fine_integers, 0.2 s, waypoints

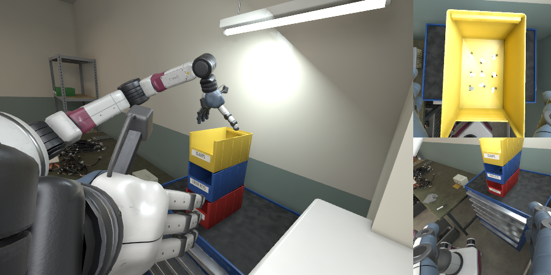R 465 -76 393, -4 87 -49, 99 -3 -13, 126, tips 0 -75 145, 23 74 147, 0 74 147, -23 74 147. L 591 455 411, 29 27 -92, 68 -73 0, 126, tips 0 94 133, 23 -92 135, 0 -92 135, -23 -92 135. Camera 544 -293 553, 1 97 -26, 100 1 7
46501,-7649,39272,-16303,-14648,-8119,12610,0,-7529,14510,2303,7362,14675,0,7362,14675,-2303,7361,14675,59054,45523,41058,-27389,-10742,-5662,12610,0,9358,13297,2303,-9176,13512,0,-9176,13476,-2303,-9217,13463

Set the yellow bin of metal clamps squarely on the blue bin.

46423,-7639,39299,-16309,-14649,-8126,12610,0,-7528,14510,2303,7361,14675,0,7361,14675,-2303,7361,14675,54291,43275,42676,-27644,-9601,-6391,12610,0,9351,13305,2303,-9134,13532,0,-9229,13422,-2303,-9184,13484
